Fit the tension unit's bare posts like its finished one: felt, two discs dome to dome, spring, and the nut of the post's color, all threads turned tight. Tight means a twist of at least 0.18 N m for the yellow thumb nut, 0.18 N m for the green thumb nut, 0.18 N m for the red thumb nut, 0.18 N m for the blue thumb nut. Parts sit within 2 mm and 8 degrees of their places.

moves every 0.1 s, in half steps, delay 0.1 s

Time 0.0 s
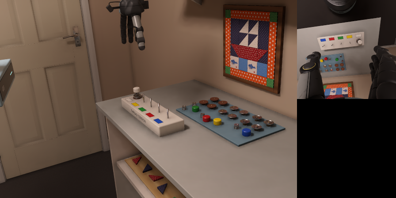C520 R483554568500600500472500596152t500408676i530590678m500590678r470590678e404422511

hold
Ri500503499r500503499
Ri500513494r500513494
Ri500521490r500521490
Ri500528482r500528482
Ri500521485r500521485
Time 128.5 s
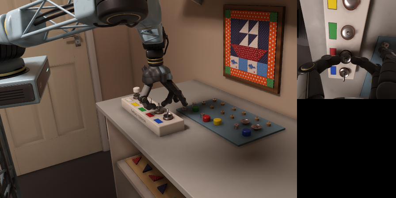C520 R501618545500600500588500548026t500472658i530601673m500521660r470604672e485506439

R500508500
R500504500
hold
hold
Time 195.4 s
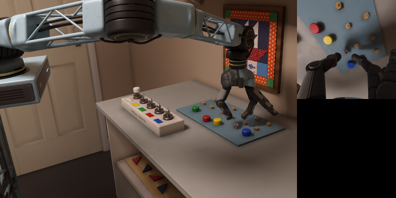C520 R571619515500600500600500494030t500472675i530624657m500526678r470623658e489516442

R499536498
R499530498
R499520498
R500512500e502514499
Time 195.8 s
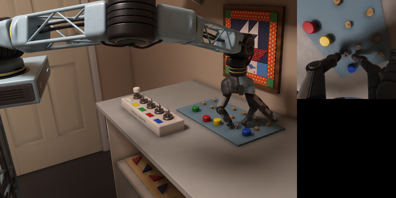C520 R571626515500600500600500494030t500472675i530624657m500526678r470623658e489520442

R500508500
R500506500
hold
hold
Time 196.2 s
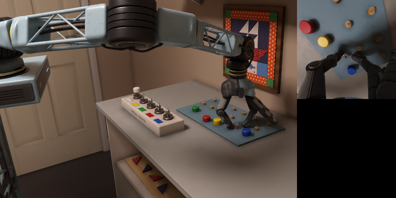C520 R571627515500600500600500494030t500472675i530624657m500526678r470623658e489521442

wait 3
Rt500503500m500497500
Rt500504500m500495500
hold
Rt500504500m500495500
Rt500504500m500495500
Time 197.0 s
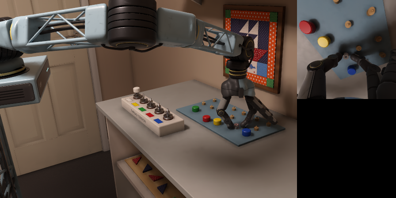C520 R571627515500600500600500494022t500476675i530624657m500521678r470623658e489521442

Rt500504500m500495500
Rt500504500m500495500
Rt500504500m500495500
Rt500501500m500498499r500501499
Rt500503499i500497503m500494497r500499500
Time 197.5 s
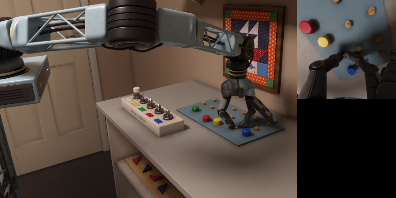C520 R571627515500600500600500494014t500479676i530624657m500517679r470623658e489521442

Rt500505497i500493506m500489495r500495504
Rt500507497m500488495r500492506
R500488500i500492506r500493506
R498468501i500492506m500489496r500495504
